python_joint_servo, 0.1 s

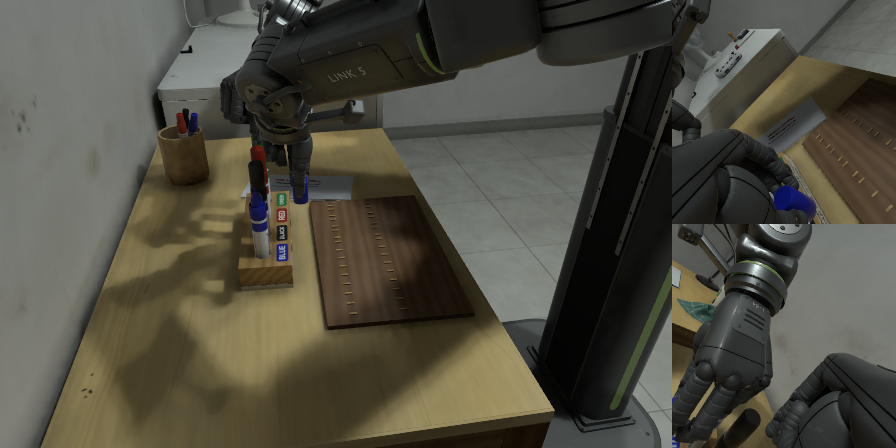R joints 86 29 -110 92 48 -11 47, 569 36 931, 16 36 -92, 58 73 38, 0, tips 18 37 67, 15 35 102, 5 36 63, -8 34 56, -19 32 50. L joints 83 36 -105 84 121 -48 -64, 514 86 881, 0 0 -100, 9 100 0, 14, tips 13 -26 105, 20 -53 105, 5 -52 106, -8 -34 50, -18 -34 45. Torso joints 738. Base. Camera 554 682 1195, -13 -83 -54, -99 16 -1
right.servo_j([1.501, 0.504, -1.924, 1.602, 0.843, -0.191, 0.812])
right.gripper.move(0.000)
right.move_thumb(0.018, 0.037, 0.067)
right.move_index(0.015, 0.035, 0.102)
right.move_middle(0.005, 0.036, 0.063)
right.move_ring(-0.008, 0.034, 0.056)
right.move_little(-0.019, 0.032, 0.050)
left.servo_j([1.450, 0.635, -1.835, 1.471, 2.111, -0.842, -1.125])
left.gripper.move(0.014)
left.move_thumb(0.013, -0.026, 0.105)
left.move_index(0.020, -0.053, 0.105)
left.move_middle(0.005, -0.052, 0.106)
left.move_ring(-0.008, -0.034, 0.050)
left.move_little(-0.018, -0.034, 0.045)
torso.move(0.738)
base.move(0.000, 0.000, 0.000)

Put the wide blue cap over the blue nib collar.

right.servo_j([1.517, 0.521, -1.947, 1.610, 0.858, -0.171, 0.804])
right.move_index(0.015, 0.038, 0.104)
right.move_little(-0.018, 0.032, 0.050)
left.servo_j([1.497, 0.622, -1.774, 1.334, 2.159, -0.947, -1.119])
left.gripper.move(0.000)
left.move_thumb(0.013, -0.036, 0.102)
left.move_index(0.019, -0.049, 0.104)
left.move_middle(0.005, -0.047, 0.104)
left.move_little(-0.018, -0.034, 0.044)
